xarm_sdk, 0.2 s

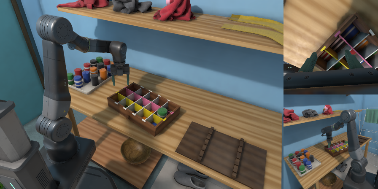R 479 -186 131, -1 0 -100, 34 -94 0, 75. Base. Camera -441 -540 768, 78 19 -60, 24 -97 1
arm.set_servo_cartesian([479.5, -186.1, 131.0, 179.9, 0.4, 19.9])
arm.set_gripper_position(576)
base.move(0.0, 0.0, 0.0)

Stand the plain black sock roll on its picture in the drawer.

arm.set_servo_cartesian([503.2, -136.8, 130.8, 180.2, 0.1, 20.0])
base.move(0.0, -0.1, 0.0)
